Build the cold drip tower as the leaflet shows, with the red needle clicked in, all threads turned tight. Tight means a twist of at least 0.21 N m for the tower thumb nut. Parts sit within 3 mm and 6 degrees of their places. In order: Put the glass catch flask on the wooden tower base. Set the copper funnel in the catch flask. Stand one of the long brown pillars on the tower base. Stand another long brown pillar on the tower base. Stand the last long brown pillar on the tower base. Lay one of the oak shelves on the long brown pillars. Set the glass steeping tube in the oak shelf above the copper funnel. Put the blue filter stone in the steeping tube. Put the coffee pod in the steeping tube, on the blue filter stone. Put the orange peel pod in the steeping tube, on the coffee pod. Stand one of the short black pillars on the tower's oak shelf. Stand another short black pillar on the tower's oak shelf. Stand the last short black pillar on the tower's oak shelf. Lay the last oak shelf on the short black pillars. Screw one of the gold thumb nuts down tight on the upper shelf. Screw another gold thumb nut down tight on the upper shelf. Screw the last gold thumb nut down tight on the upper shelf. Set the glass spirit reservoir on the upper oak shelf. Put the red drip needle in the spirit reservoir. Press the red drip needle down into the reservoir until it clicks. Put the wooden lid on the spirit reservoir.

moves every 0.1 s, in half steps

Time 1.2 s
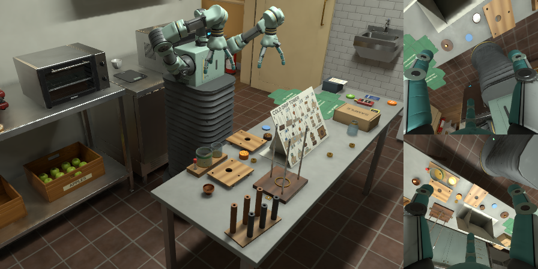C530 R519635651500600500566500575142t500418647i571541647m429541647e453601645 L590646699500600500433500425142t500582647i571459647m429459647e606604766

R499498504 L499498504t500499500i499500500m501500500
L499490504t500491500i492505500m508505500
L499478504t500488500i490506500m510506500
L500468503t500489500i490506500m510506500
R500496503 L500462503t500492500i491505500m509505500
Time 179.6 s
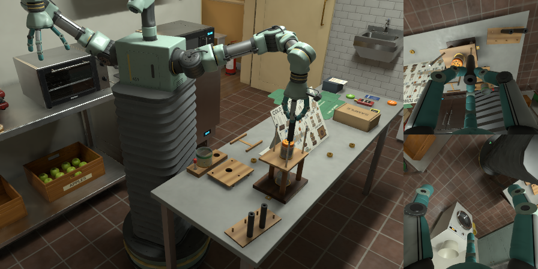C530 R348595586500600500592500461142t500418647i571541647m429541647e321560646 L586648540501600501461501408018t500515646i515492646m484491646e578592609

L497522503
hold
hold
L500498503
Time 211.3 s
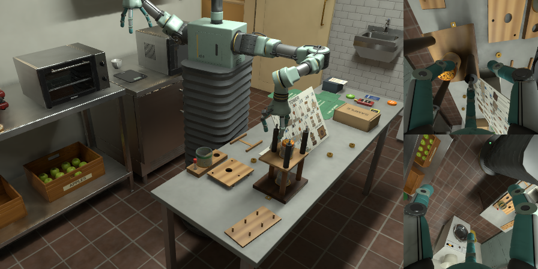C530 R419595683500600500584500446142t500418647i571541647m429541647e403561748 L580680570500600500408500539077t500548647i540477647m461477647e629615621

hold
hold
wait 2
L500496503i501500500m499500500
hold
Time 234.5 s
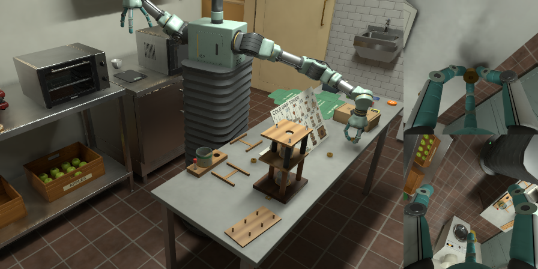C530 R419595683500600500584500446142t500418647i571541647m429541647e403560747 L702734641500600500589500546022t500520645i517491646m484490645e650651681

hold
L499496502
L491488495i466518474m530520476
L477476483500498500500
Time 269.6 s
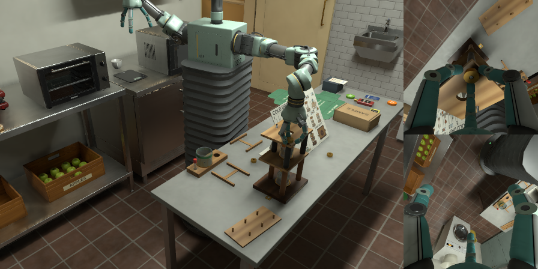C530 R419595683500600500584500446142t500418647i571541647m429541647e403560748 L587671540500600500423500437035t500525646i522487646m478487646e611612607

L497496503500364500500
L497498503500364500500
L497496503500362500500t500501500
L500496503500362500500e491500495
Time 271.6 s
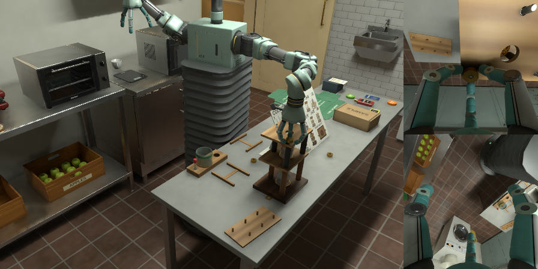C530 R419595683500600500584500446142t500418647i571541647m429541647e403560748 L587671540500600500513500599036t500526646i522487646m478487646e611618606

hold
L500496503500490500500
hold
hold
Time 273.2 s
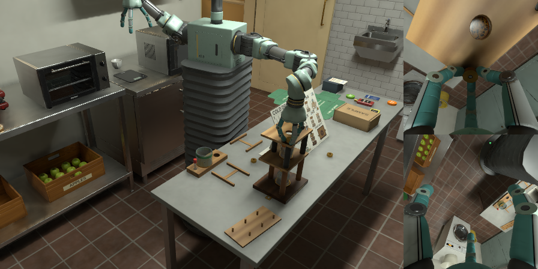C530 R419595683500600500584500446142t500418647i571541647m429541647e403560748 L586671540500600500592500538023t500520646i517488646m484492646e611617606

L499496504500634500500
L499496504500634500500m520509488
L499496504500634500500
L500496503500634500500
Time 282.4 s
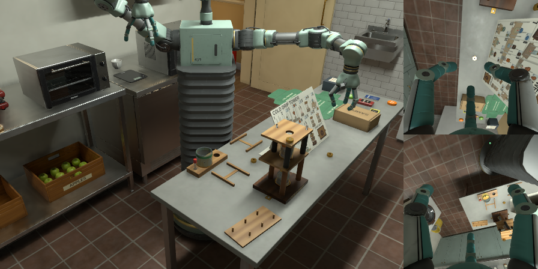C530 R440595627500600500600500501142t500418647i571541647m429541647e391560675 L660661600500600500400500507059t500537647i533481647m468481646e641605666

B507490555
B506492546
B505494535
B503495524
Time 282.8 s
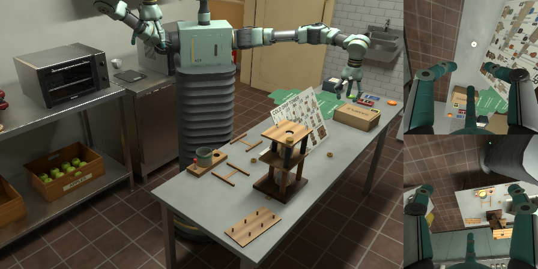C530 R449595617500600500599500514142t500418647i571541647m429541647e395560656 L670661618500600500400500494059t500537647i533481647m468481646e644605683

B501498511
hold
hold
hold
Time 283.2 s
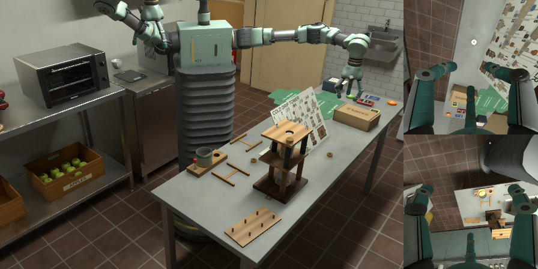C530 R450595616500600500599500515142t500418647i571541647m429541647e395560653 L671661620500600500400500493059t500537647i533481647m468481646e644605686

hold
hold
L496514502500492500500
L493532502500482500500
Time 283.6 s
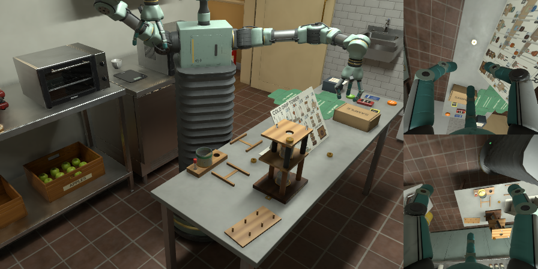C530 R450595616500600500599500515142t500418647i571541647m429541647e396560653 L671662620500600500400500491059t500537647i533481647m468481646e644605685

L492556503500468500500
L492574503500460500500
L490586502500454500500
R497498503 L490592502498450499500
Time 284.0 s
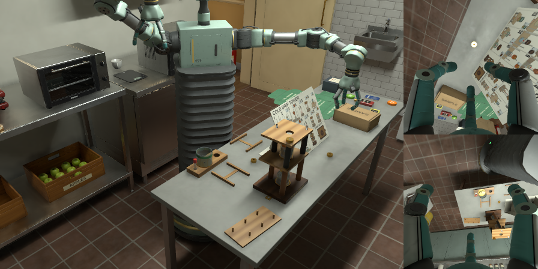C530 R450595616500600500599500515142t500418647i571541647m429541647e395560653 L670675620500600501405500468059t500537647i533481647m468481646e645611686

L490594502498450499500
L490594502498450499500
L487594502499450502500
L487594502500450500500
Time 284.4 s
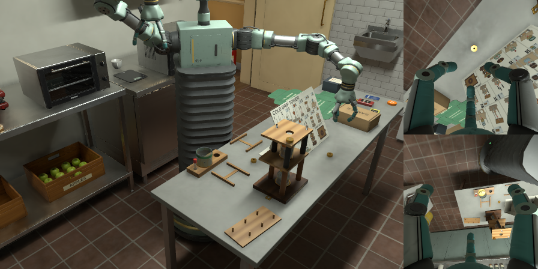C530 R450595616500600500599500515142t500418647i571541647m429541647e395560653 L668692620500600500418500442059t500537647i533481647m468481646e645618685

L489592501500450500500
L489592501498450499500
L490592502498450499500
L490594502498450499500
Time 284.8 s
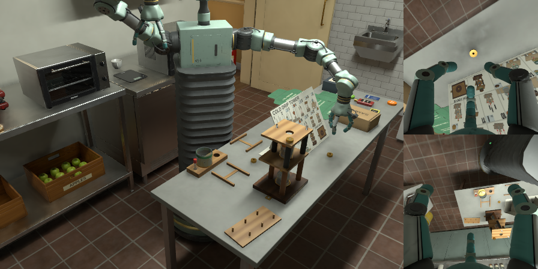C530 R450595616500600500599500515142t500418647i571541647m429541647e395560654 L667708619500600501438501421059t500537647i533481647m468481646e644626683

L490594502500448500500
L490594502500448500500
L489594501498450499500
L490592502498454499500
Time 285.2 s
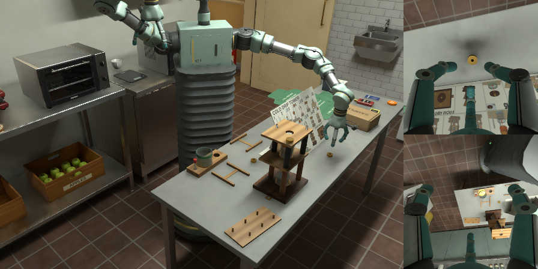C530 R450595616500600500599500515142t500418647i571541647m429541647e395560654 L666724619500600501464501407059t500537647i533481647m468481646e641634679

L492586503498464499500
L493576502499476502500
L495550503
L496524502
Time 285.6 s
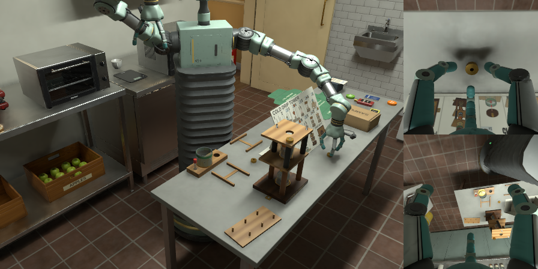C530 R450595616500600500599500515142t500418647i571541647m429541647e395560654 L665737619499600500477500403059t500537647i533481647m468481646e637643675

L497506503498498499500
L499498502
hold
hold
hold
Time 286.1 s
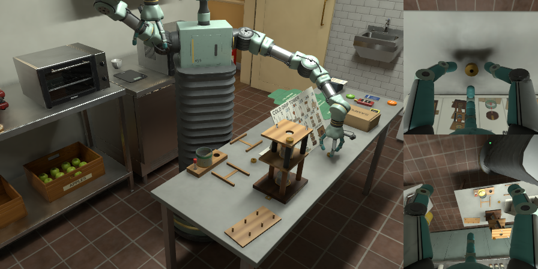C530 R450595616500600500599500515142t500418647i571541647m429541647e395560654 L665737619500600500478500402059t500537647i533481647m468481646e637644675

L497504500t500495500i495503500m504502500
L497512500501502498500
L497518500t500495500i495503500m504502500
L497520500t500495500i495503500m504502500
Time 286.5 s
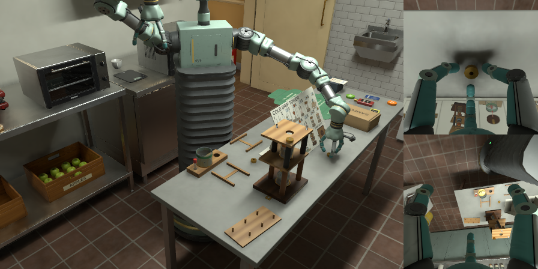C530 R450595616500600500599500515142t500418647i571541647m429541647e395560654 L665740619500600500477501403048t500532646i528484647m472483646e635646673

L497518500500500500500t500495500i495503500m504502500
L496514502t500495500i495503500m504502500
L496508502t500495500i495503500m504502500
Lt500495500i495503500m504502500
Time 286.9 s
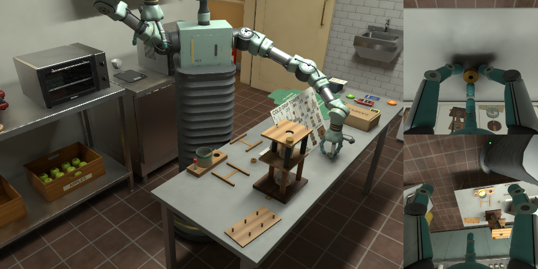C530 R450595616500600500599500515142t500418647i571541647m429541647e395560654 L665743619500600501477501403036t500525646i522487647m476486646e634648671

Lt500495500i495503500m504502500
Lt500495500i495503500m504503500
Lt500495500i495503500m504503500
Lt500501500i499501500m504503500
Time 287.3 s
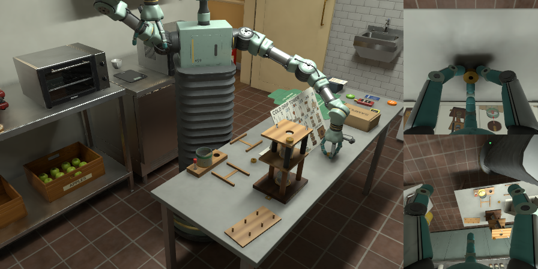C530 R450595616500600500599500515142t500418647i571541647m429541647e395560654 L665742619500600500477500403027t500521647i518489647m480488647e633648671

Lt500495498i493505497m506504498
Lt500483492i479512487m519511489
Lt500473485i468518476m530517478
L497492503t500471483i466519473m533519475
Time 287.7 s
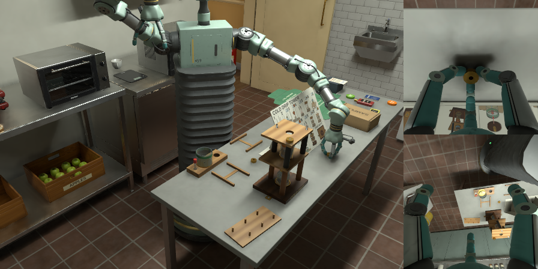C530 R450595616500600500599500515142t500418647i571541647m429541647e395560653 L665743619500600500477500403023t500519646i516491646m483489645e633648671

L497474503m532519476
L497446503
L497412503t500473484
L497386503
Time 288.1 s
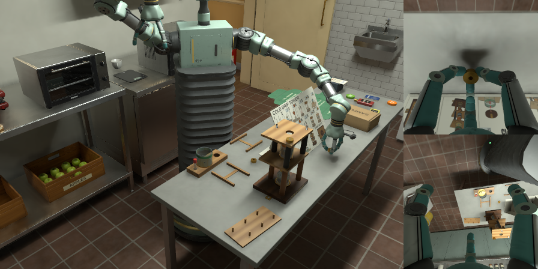C530 R450595616500600500599500515142t500418647i571541647m429541647e395560654 L665734619500600500477500403022t500519646i516491646m483489645e637643674

L497368503
L497358503
L497356503
L496354502
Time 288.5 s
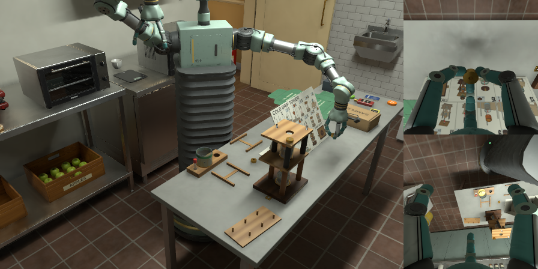C530 R450595616500600500599500515142t500418647i571541647m429541647e395560654 L665711619500600500477500403022t500519646i516491646m483489645e643630681

L496356502
L496356502
L496356502
L497354503
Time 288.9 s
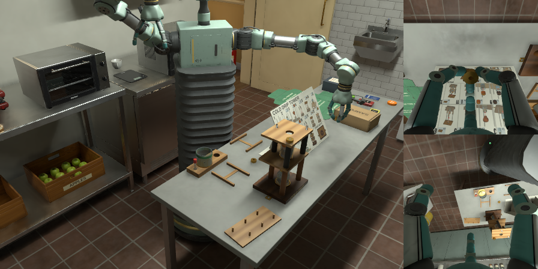C530 R450595616500600500599500515142t500418647i571541647m429541647e395560653 L665687619500600500477500403022t500519646i516491646m483489645e645620686

L496356502e497436497
L497362503m530520477
L497380500
L496404502
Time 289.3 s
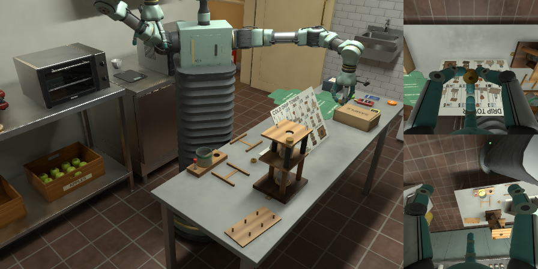C530 R450595616500600500599500515142t500418647i571541647m429541647e396560653 L665666619500600500477500403022t500519646i516491646m482489645e645610687

L496440502
L497468503
hold
hold
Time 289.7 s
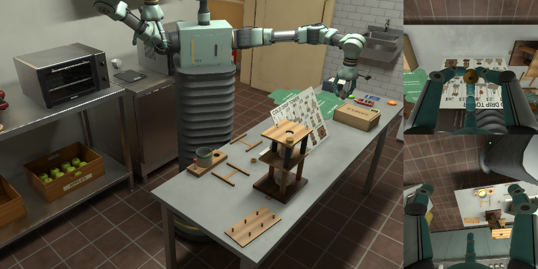C530 R450595616500600500599500515142t500418647i571541647m429541647e396560653 L665660619500600500477500403022t500519646i516491646m482490645e644606686

hold
hold
B503496502
B508488505
B514479509
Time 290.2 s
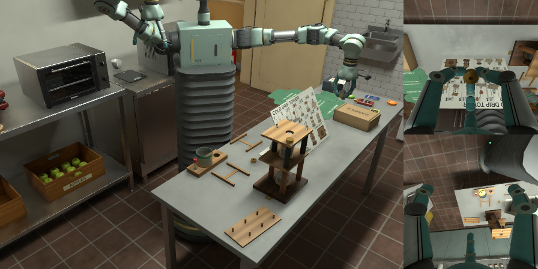C530 R450594615499600500599501516142t500418647i571541647m429541647e394560651 L665661619500600500478500402022t500519646i516491646m482490645e643606685

B519471513
B524463516
B529457518
B532452520
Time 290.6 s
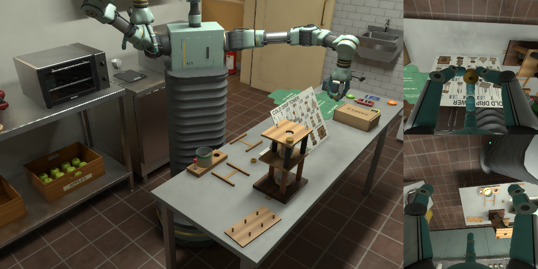C530 R440595599500600500598500520142t500418647i571541647m429541647e383561634 L654660613500600500482500402022t500519646i516491646m482490645e630606679

B535448522
B537445524
B538444525
B538444525
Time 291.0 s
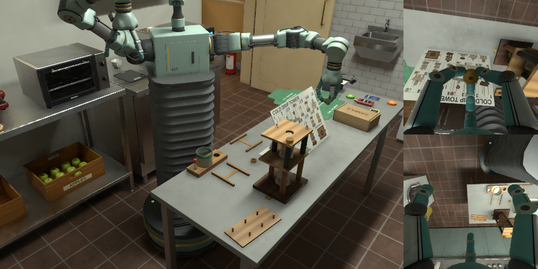C530 R428595576500600500596500527142t500418647i571541647m429541647e369560606 L641660605500600500490500401022t500519646i516491646m482490645e612606669

B537445524
B535448522
B533451521
B530456519
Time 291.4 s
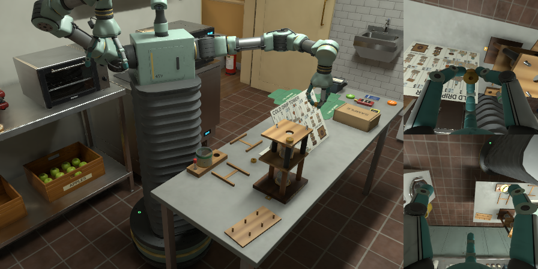C530 R417595551500600500594500534142t500418647i571541647m429541647e357560578 L628660595500600501496501400022t500519646i516491646m482490645e595606658

B525463516
B520470513
B515477510
B509486506
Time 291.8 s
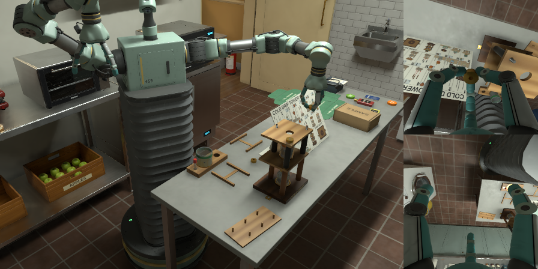C530 R412595536500600500593500538142t500418647i571541647m429541647e350560561 L620660589500600501501501400022t500519646i516491646m482490645e585606651

B503495502
hold
hold
hold
